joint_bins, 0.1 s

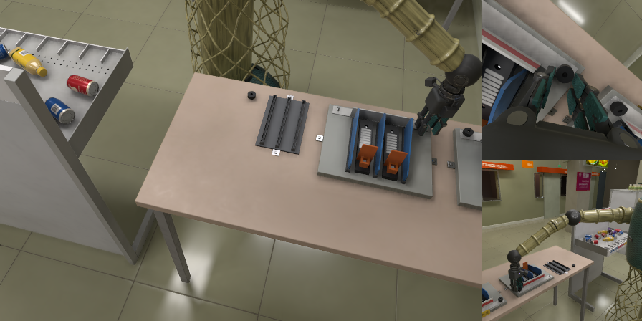R joints 93 -8 33 40 -38 -60 60, 964 71 50, 0 0 -100, 49 87 0, 34. Torso joints 801. Base. Camera 1289 -842 990, -47 31 -83, 54 84 1

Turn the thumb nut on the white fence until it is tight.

131 128 127 137 128 132 132 77 128 128 128 128
